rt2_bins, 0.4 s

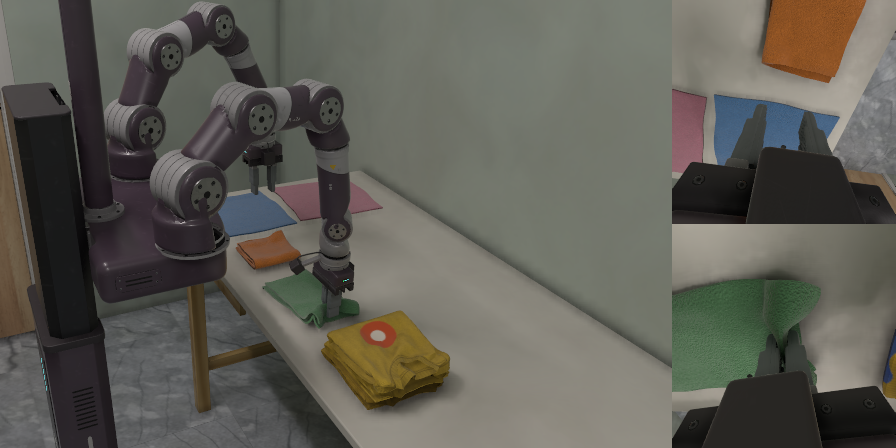R 400 -85 804, 0 9 -100, 9 -99 -9, 9. L 417 342 940, -1 0 -100, -100 -2 1, 38. Base. Camera -257 -1280 1648, 44 79 -42, 88 -47 3

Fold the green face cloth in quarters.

0 127 136 146 115 128 128 240 128 128 128 128 128 128 153 128 128 128
